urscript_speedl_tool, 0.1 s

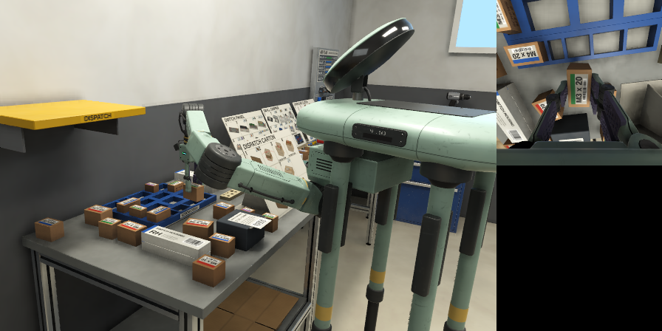R -173 427 1293, 0 100 0, 60 0 80, 35. Base. Camera 553, 1 26 97, 100 -4 0

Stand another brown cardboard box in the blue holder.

speedl(in_tool([0.100, 0.017, -0.025, 0.04, 0.01, 0.63]), a=5)
rq_move(197)
set_base([0.000, 0.000, 0.00])
